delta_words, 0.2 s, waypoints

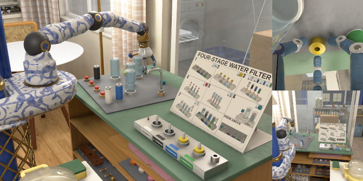R 58 627 1822, 11 99 4, 15 -6 99, 46, tips 0 -31 146, 27 15 146, -27 15 147. Base. Camera 659, 0 38 92, 100 1 0

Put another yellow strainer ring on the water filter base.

R right 0 ccw 1 close 6t500505500i496498500m505497500 B500500500
